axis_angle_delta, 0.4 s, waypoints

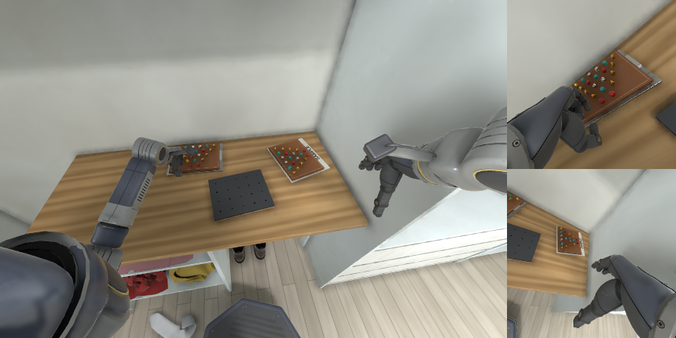R 390 -180 297, 0 0 -100, 100 2 0, 96, tips 15 -12 123, 21 106 124, 4 106 125, -13 107 122, -28 104 102. L 546 397 48, 0 0 -100, -95 -32 0, 15, tips 17 -26 106, 17 -68 108, 7 -43 74, -10 -40 66, -22 -39 60. Base. Camera 110 16 619, 65 13 -75, 19 -98 0

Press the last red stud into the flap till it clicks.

right position: 0.0 0.0 0.0; rotation: -0.23 0.97 -0.02 0.1
left position: -3.9 -1.5 5.0; gripper: 3.2; thumb: -0.2 1.1 0.2; index: -0.2 -1.1 0.0; middle: 0.0 0.0 0.0; ring: 0.0 0.0 0.0; little: 0.0 0.0 0.0
base: 0.0 0.0 0.0
